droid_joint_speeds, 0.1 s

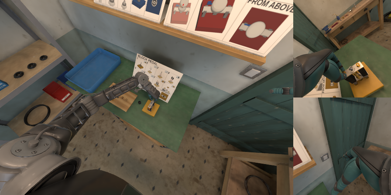R joints 113 61 -84 121 -115 98 -56, 539 -258 612, 49 29 -82, 50 -87 0, 96, tips 15 -12 123, 21 106 124, 4 106 125, -13 107 122. L joints 32 33 -40 83 78 -73 -65, 519 150 143, 0 -2 -100, -2 100 -2, 0, tips 15 -35 124, 16 -56 125, 6 -45 63, -10 -43 56. Torso joints 522. Base. Head 31 64. Camera 213 32 845, 38 22 -90, 51 -86 0

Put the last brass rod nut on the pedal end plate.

[0.00, 0.00, 0.00, -0.01, 0.00, 0.00, -0.01, 0.00, 0.000, 0.000, 0.000, 0.000, 0.000, 0.000, 0.000, 0.000, 0.000, 0.000, 0.000, 0.000, 0.27, -0.13, -0.15, -0.34, 0.19, -0.39, -0.68, 1.00, 0.000, 0.000, 0.000, 0.000, 0.000, 0.000, 0.000, 0.000, 0.000, 0.000, 0.000, 0.000, 0.000, 0.000, 0.000, 0.00, 0.00, 0.00]
